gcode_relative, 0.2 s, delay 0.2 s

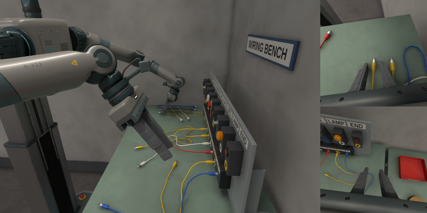R 622 -389 320, 57 1 -82, 1 -100 0, 34. L 500 509 17, -49 -2 -87, -3 100 0, 34. Base. Camera 667 -794 607, -13 91 -38, 99 12 -3

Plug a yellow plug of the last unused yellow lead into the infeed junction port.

T2 G91 G1 X0.0 Y0.1 Z-0.4 A-0.1 B-0.6 C0.0 S0.5
